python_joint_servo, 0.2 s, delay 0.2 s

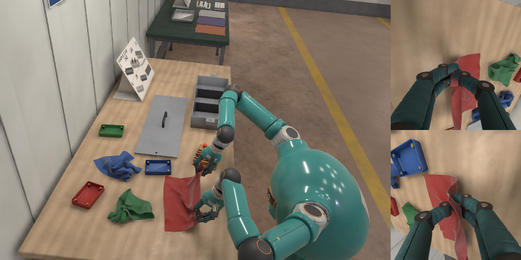R joints 137 65 -85 127 88 -82 -88, 472 -94 94, 38 0 -93, -93 0 -38, 0, tips 0 -5 145, 12 0 146, -12 1 147. L joints 131 79 -78 134 -90 85 85, 455 162 100, 36 0 -93, 93 0 36, 0, tips 0 2 146, 12 -3 146, -12 -5 147. Torso joints 335. Base. Camera 495 975 1087, 1 -81 -58, -99 -7 8
right.servo_j([2.394, 1.137, -1.484, 2.214, 1.542, -1.438, -1.534])
right.gripper.move(0.000)
right.move_thumb(0.000, -0.005, 0.145)
right.move_index(0.012, 0.000, 0.146)
right.move_middle(-0.012, 0.001, 0.147)
left.servo_j([2.289, 1.379, -1.360, 2.338, -1.567, 1.479, 1.483])
left.gripper.move(0.000)
left.move_thumb(0.000, 0.002, 0.146)
left.move_index(0.012, -0.003, 0.146)
left.move_middle(-0.012, -0.005, 0.147)
torso.move(0.335)
base.move(0.000, 0.000, 0.000)

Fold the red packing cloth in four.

right.servo_j([2.364, 1.132, -1.474, 2.254, 1.618, -1.439, -1.505])
right.move_thumb(0.000, 0.023, 0.127)
right.move_index(0.012, -0.022, 0.133)
right.move_middle(-0.012, -0.022, 0.133)
left.servo_j([2.260, 1.381, -1.356, 2.392, -1.503, 1.478, 1.524])
left.move_thumb(0.000, -0.027, 0.126)
left.move_index(0.012, 0.018, 0.134)
left.move_middle(-0.012, 0.019, 0.133)
